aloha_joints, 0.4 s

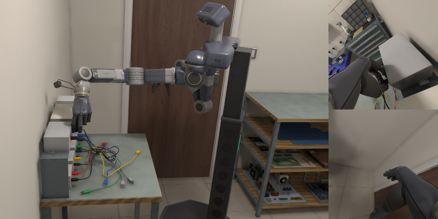R joints 27 5 -3 128 14 -98 -17, 389 -278 134, 0 0 -100, 100 0 0, 96, tips 15 -12 123, 21 106 124, 4 106 125, -13 107 122, -28 104 102. L joints 12 83 73 48 -108 -78 66, 476 630 222, 3 5 -100, 53 -85 -3, 5, tips 12 -36 124, 29 -54 125, 4 -57 125, -11 -43 56, -22 -42 51. Torso joints 660. Base. Camera -223 1760 834, 26 -90 -36, -95 -30 8
[0.203, 1.452, 1.279, 0.843, -1.877, -1.365, 1.156, 0.05, 0.012, -0.036, 0.124, 0.029, -0.054, 0.125, 0.004, -0.057, 0.125, -0.011, -0.043, 0.056, -0.022, -0.042, 0.051, 0.468, 0.094, -0.060, 2.235, 0.252, -1.717, -0.291, 1.00, 0.015, -0.012, 0.123, 0.021, 0.106, 0.124, 0.004, 0.106, 0.125, -0.013, 0.107, 0.122, -0.028, 0.104, 0.102, 0.660, 0.000, 0.000, 0.000]

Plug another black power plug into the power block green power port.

[0.169, 1.444, 1.313, 0.891, -1.861, -1.280, 1.181, 0.00, 0.021, -0.075, 0.103, 0.020, -0.038, 0.117, 0.005, -0.038, 0.114, -0.011, -0.043, 0.056, -0.022, -0.042, 0.051, 0.465, 0.095, -0.063, 2.230, 0.247, -1.712, -0.287, 1.00, 0.015, -0.012, 0.123, 0.021, 0.106, 0.124, 0.004, 0.106, 0.125, -0.013, 0.107, 0.122, -0.028, 0.104, 0.102, 0.661, 0.000, 0.000, -0.001]
